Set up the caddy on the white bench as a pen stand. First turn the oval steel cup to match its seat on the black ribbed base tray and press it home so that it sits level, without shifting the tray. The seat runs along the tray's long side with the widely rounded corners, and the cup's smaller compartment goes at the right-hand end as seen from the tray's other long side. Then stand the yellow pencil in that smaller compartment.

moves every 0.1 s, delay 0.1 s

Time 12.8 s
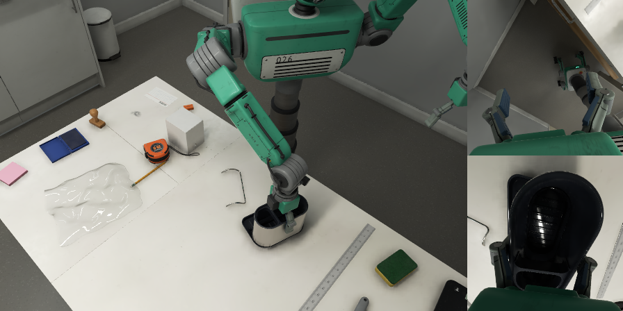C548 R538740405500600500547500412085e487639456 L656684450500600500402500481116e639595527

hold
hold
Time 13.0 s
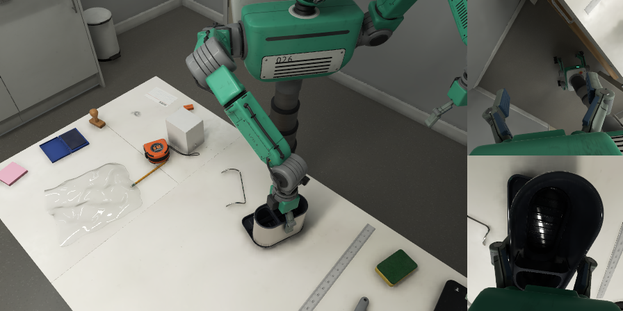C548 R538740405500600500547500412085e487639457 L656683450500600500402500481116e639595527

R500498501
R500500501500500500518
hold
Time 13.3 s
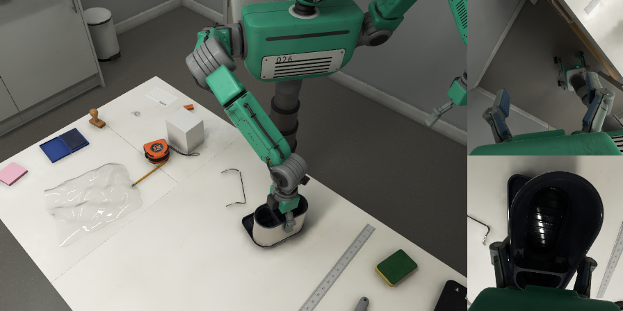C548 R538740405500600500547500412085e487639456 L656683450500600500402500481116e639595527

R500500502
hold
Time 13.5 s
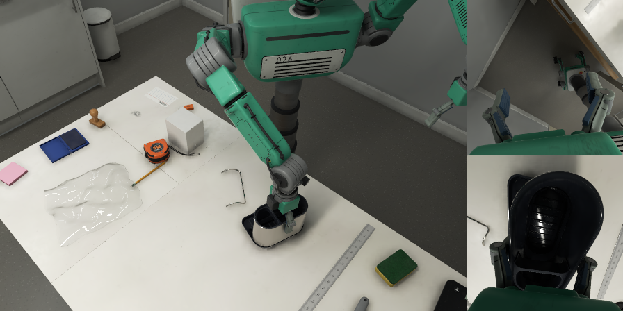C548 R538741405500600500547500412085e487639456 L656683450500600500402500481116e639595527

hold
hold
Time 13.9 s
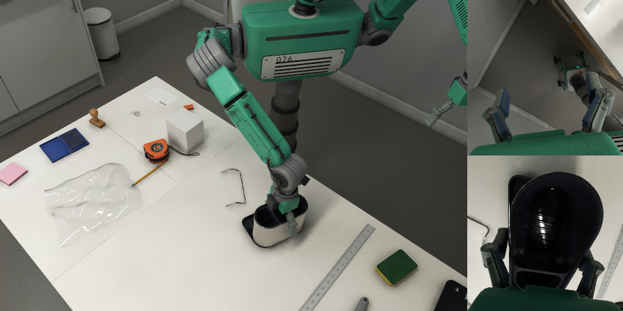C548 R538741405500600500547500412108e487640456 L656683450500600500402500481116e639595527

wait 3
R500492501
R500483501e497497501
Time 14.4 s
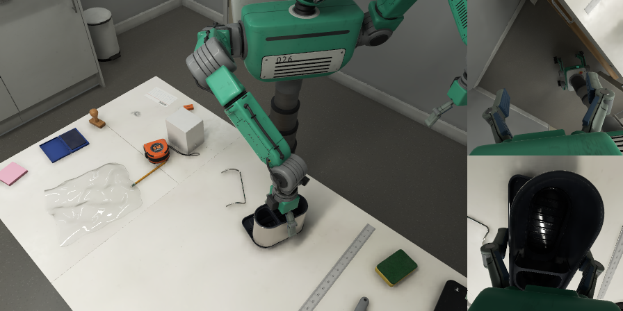C548 R538741405500600500547500412108e487639457 L656683450500600500402500481116e639595527

R500470501e495491504
R498462502500501501500e495485508
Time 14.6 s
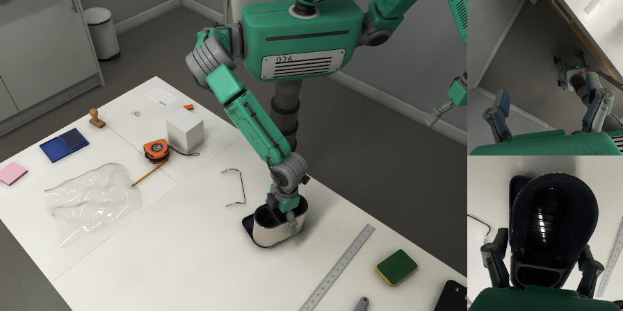C548 R538738405500600500547500412108e487638457 L656683450500600500402500481116e639595527

R492460504499505502500e495481510
R485465507499510503460
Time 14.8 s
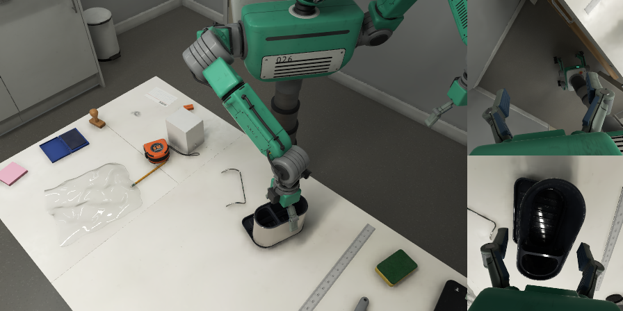C548 R537729405500600500546500411108e484632460 L656683450500600500402500481116e639595527

R474477511500517506460
R464487515500523508460
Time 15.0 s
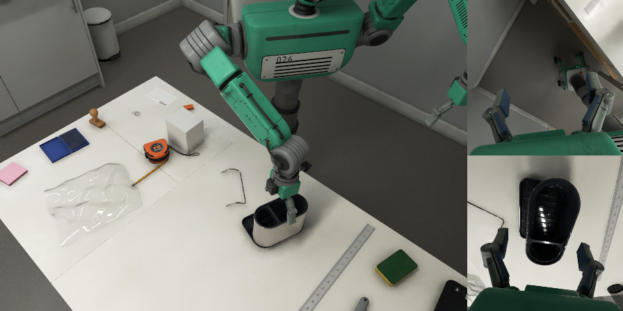C548 R534722407497600499538500408108e483627463 L656683450500600500402500481116e639595527

R458494517499528509500
R456495517499529509460
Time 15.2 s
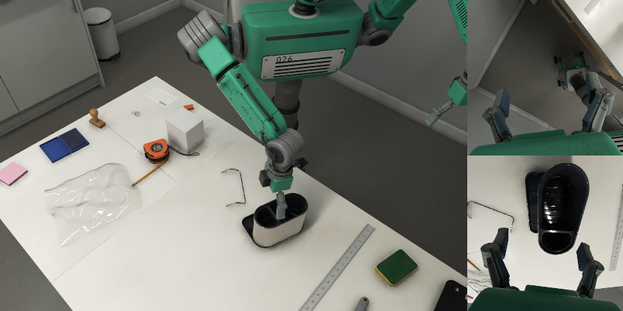C548 R528721409493600500526502403103e482625465 L656683450500600500402500481116e639595527

R455496518500529510460
R456498518501529510467
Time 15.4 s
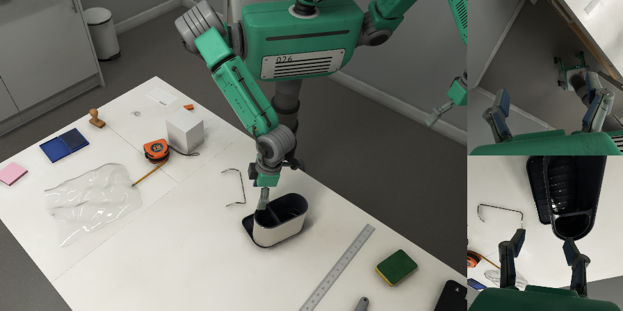C548 R517720413485599501500501400059e480619470 L656683450500600500402500481116e639595527

R456502518502530510500
R456505518503530509500
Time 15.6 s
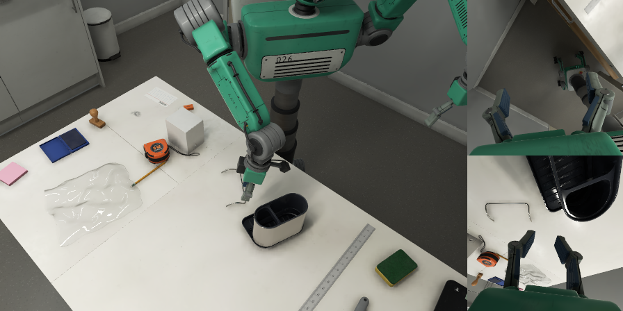C548 R507720416479598506479501402030e480616471 L656683450500600500402500481116e639595527

R457507518504529509500e494504497
R457509518505529509500
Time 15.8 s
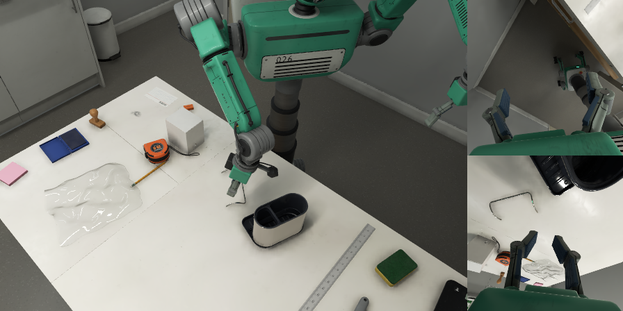C548 R498721420476596513459501409030e478616472 L656683450500600500402500481116e639595527

R457510518506529508500
R457510518506529508500
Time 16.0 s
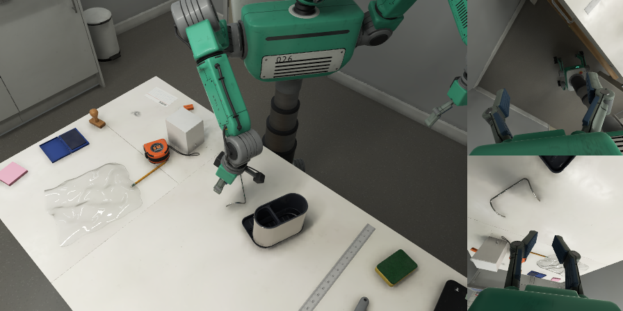C548 R492723422474595519445501416029e477617471 L656683450500600500402500481116e639595527

R458510519507529507500
R459510519508529506500
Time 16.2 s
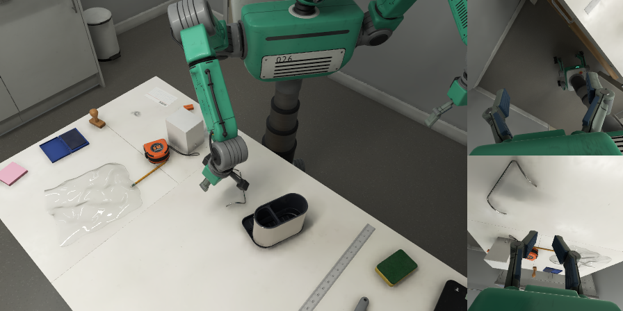C548 R481726426474591531425501434030e474619470 L656683450500600500402500481116e639595527

R458509519508529504500
R458509518509529503500
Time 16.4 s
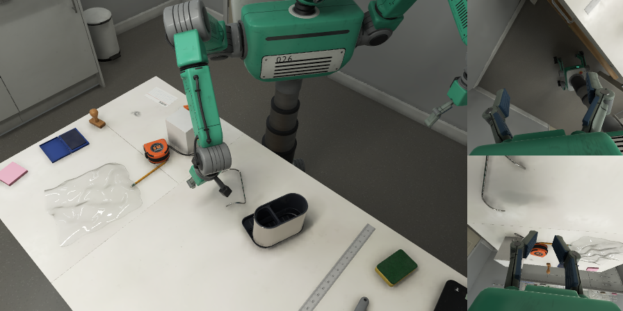C548 R474728429477589539416501447030e472621469 L656683450500600500402500481116e639595527

R458509518509529503500
R459510518509529503500
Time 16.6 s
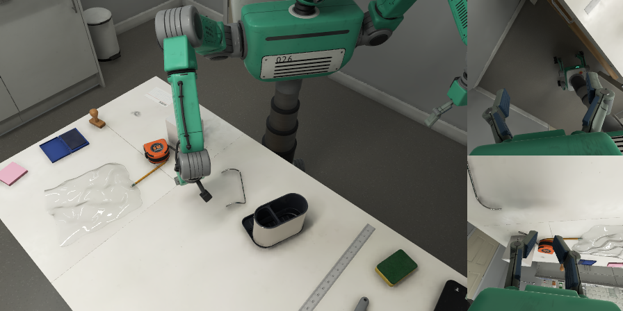C548 R463730433487585551404502470030e463626468 L656683450500600500402500481116e639595527

R460510518509528502500e467525497
R460510518509529501500
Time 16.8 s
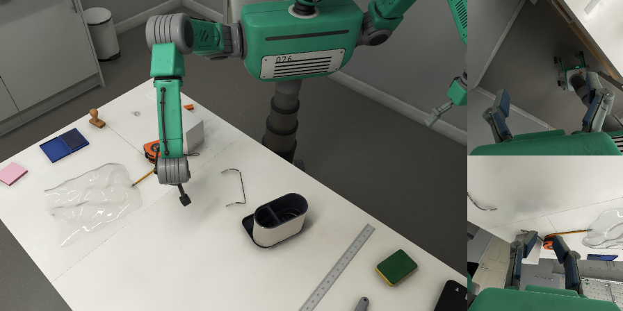C548 R455733437496582558400502491030e457630467 L656683450500600500402500481116e639595527

R459509518509529499500
R460509518509529497500
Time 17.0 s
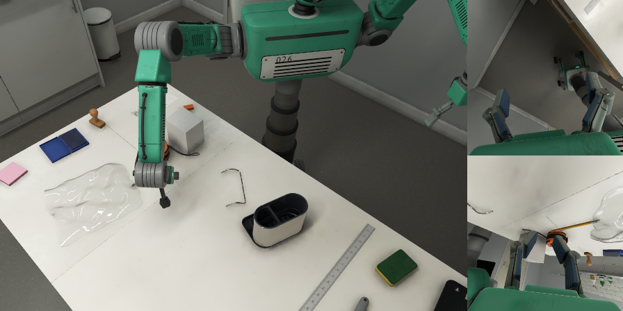C548 R446735440509578562401501512030e449635468 L656683450500600500402500481116e639595527

R461509518509529497500
R461510518509528497500
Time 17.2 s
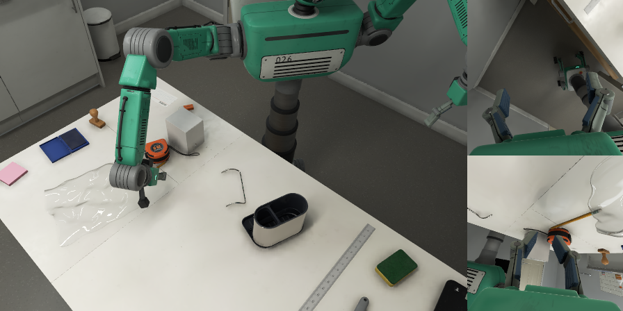C548 R440737442520574564404502528030e445638469 L656683450500600500402500481116e639595527

R462512517508526497500
R466515515507522497500
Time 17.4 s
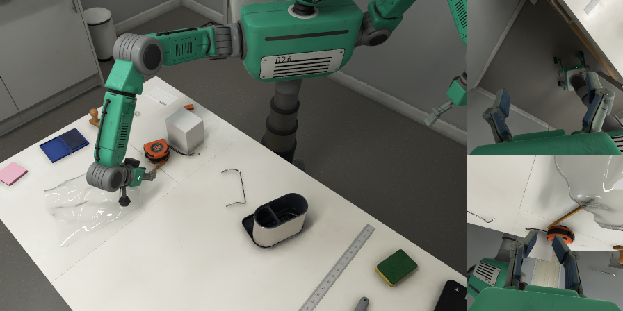C548 R429740447538568562414502551030e434648472 L656683450500600500402500481116e639595527

R475514512504515498500
R485512508502509499500
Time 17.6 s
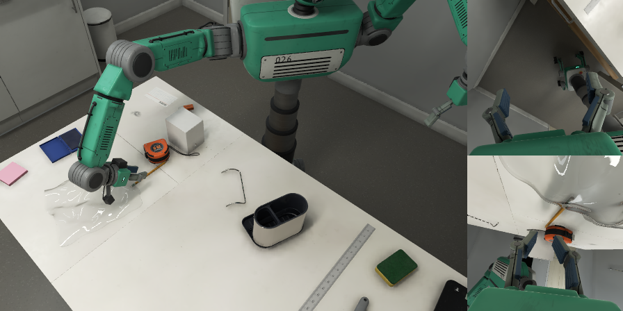C548 R422744449549564559423501563030e429654473 L656683450500600500402500481116e639595527

R494506504
hold
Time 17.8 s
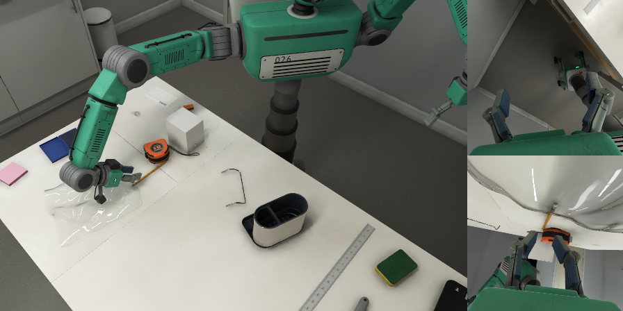C548 R419746450552563557426500567030e428656474 L656683450500600500402500481116e639595527

R502497501
hold
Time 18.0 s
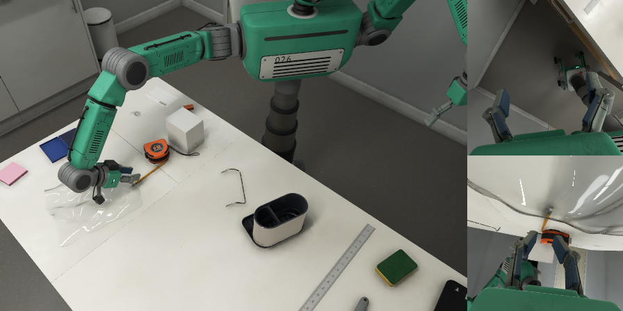C548 R419747450552563557426500567030e428656474 L656683450500600500402500481116e639595527

hold
hold
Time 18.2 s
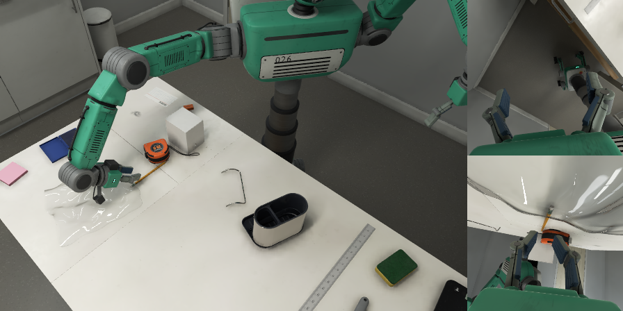C548 R419746450552564557426500567030e428656474 L656683450500600500402500481116e639595527

R502498501
R503498501
hold
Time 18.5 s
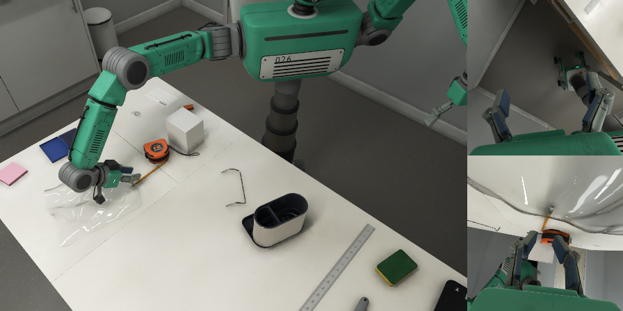C548 R420746450552564557426500567030e428656474 L656683450500600500402500481116e639595527

hold
hold
R501501502
